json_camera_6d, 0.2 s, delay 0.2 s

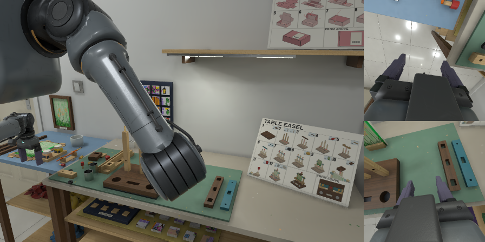R 17 233 966, 26 43 87, 94 10 -33, 58. L -741 196 1203, 0 96 29, 94 10 -33, 94. Base. Camera 605, 0 -96 -29
{"right": {"position": [0.017, 0.233, 0.966], "rotation": [0.228, -0.898, 0.376, 0.939, 0.102, -0.327], "gripper": 0.058}, "left": {"position": [-0.741, 0.196, 1.203], "rotation": [0.344, -0.269, 0.900, 0.939, 0.102, -0.329], "gripper": 0.094}, "base": [0.000, 0.000, 0.000]}

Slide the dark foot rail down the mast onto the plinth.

{"right": {"position": [0.087, 0.267, 0.932], "rotation": [0.283, -0.766, 0.577, 0.939, 0.099, -0.329], "gripper": 0.058}, "left": {"position": [-0.741, 0.196, 1.203], "rotation": [0.344, -0.269, 0.900, 0.939, 0.103, -0.329], "gripper": 0.094}, "base": [0.000, 0.000, 0.000]}
